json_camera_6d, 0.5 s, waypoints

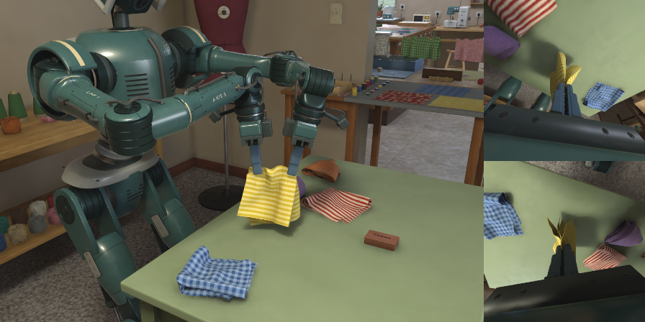R 37 17 1092, 13 94 31, 9 -32 94, 4. L 118 19 1081, -23 92 32, -9 31 -95, 3. Base. Camera 1362, -2 -94 -35
{"right": {"position": [0.037, 0.017, 1.092], "rotation": [-0.987, 0.100, 0.126, 0.088, -0.319, 0.944], "gripper": 0.004}, "left": {"position": [0.118, 0.019, 1.081], "rotation": [0.970, 0.243, -0.013, -0.090, 0.306, -0.948], "gripper": 0.003}, "base": [0.000, 0.000, 0.000]}

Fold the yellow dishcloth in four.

{"right": {"position": [0.082, 0.030, 1.047], "rotation": [-0.958, 0.232, -0.168, -0.227, -0.258, 0.939], "gripper": 0.005}, "left": {"position": [0.153, 0.021, 1.069], "rotation": [0.956, 0.128, 0.266, 0.229, 0.247, -0.942], "gripper": 0.001}, "base": [0.000, 0.000, 0.000]}
